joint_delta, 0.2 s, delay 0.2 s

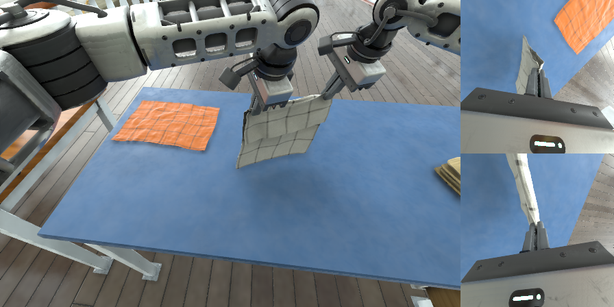R joints 91 55 -85 94 -97 79 -66, 536 -271 1054, 30 8 -95, 92 25 31, 3. L joints 92 -4 -87 74 73 -94 3, 484 -81 1054, 30 8 -95, 92 25 31, 2. Torso joints 466. Base. Head -3 50. Camera 117 -4 1335, 64 -3 -77, -5 -100 0

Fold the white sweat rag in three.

R488482500473486473493503 L495499490476483515479498 E500500
